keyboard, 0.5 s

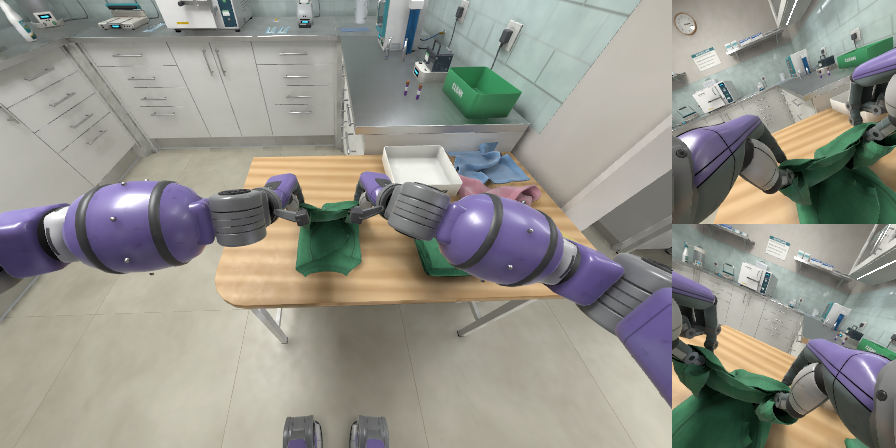R 51 390 365, -25 93 27, -3 -28 96, 0, tips 16 39 123, 16 55 123, 7 45 63, -10 43 56. L -82 389 359, 23 93 29, 4 29 -96, 0, tips 16 -38 123, 16 -54 124, 6 -45 63, -10 -43 56. Base. Head 0 52. Camera 1312, 0 78 62, 100 0 0

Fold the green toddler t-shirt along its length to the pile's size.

R> r12 w21 k5 index 1 -1 1 L> r12 w22 k5
